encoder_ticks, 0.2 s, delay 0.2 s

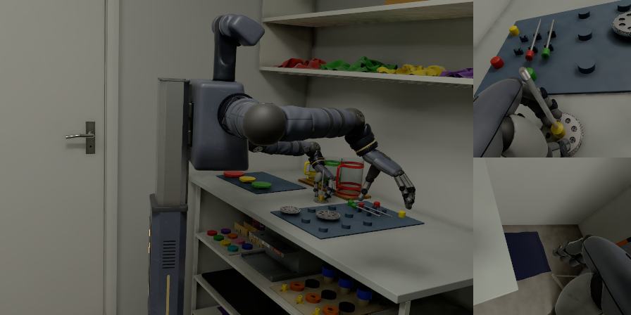R joints 69 101 -67 133 -120 73 -112, 399 -440 241, 0 0 -100, 87 -50 0, 96, tips 15 -12 123, 21 106 124, 4 106 125, -13 107 122, -28 104 102. L joints 48 37 -26 39 86 -85 -61, 579 374 28, -27 -23 -94, -65 76 0, 25, tips 18 -26 124, 24 -67 125, 6 -65 124, -10 -40 60, -22 -40 54. Torso joints 719. Base. Camera -263 -1557 565, 23 96 -19, 97 -22 5
2830,3197,1280,3563,683,2877,778,96,15,-12,123,21,106,124,4,106,125,-13,107,122,-28,104,102,2591,2471,1753,2495,3024,1085,1352,25,18,-26,124,24,-67,125,6,-65,124,-10,-40,60,-22,-40,54,719,0,0,2048

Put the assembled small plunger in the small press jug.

2830,3198,1280,3565,683,2877,779,96,15,-12,123,21,106,124,4,106,125,-13,107,122,-28,104,102,2544,2505,1819,2561,3075,1095,1566,27,16,-25,124,24,-68,125,6,-67,125,-10,-41,65,-22,-40,57,719,0,0,2048
